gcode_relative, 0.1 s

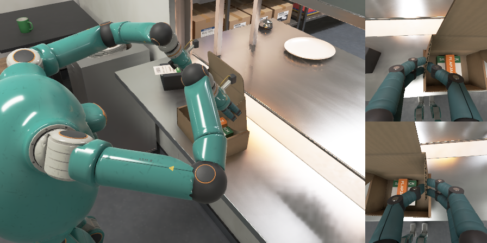R 543 -213 1087, 63 3 -78, 0 -100 -3, 0, tips 0 -8 145, 12 7 146, -12 7 145. L 557 8 1094, 54 -7 -84, -11 -99 1, 0, tips 0 7 145, 12 -7 146, -12 -10 147. Base. Camera -38 -872 1737, 41 67 -62, 85 -52 -1

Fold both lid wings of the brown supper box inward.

T1 G91 G1 X-5.7 Y-1.1 Z-6.1 A1.6 B-3.3 C1.3 S0.0
T2 G91 G1 X-7.1 Y-2.2 Z-5.6 A-1.0 B-2.8 C1.6 S0.0
